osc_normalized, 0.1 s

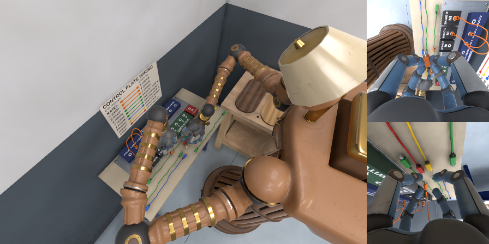R 502 1 79, 22 46 -86, -37 86 36, 42, tips 0 -31 179, 31 0 179, 1 31 178, -31 0 179. L 527 220 354, 1 1 -100, 76 65 1, 13, tips 0 17 176, 15 -7 175, 3 -16 175, -13 8 173. Base. Camera 230 510 1221, 28 -46 -84, -86 -50 -1

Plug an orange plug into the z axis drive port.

[0.000, 0.000, 0.000, 0.000, 0.000, 0.000, 0.57, 0.000, 0.000, 0.000, 0.000, 0.000, 0.000, 0.000, 0.000, 0.000, 0.000, 0.000, 0.000, -0.011, -0.049, 0.023, 0.000, 0.000, 0.000, 1.00, 0.000, 0.000, 0.000, 0.000, 0.000, 0.000, -0.006, 0.000, 0.000, 0.000, 0.000, 0.000, 0.000, 0.000, 0.000]
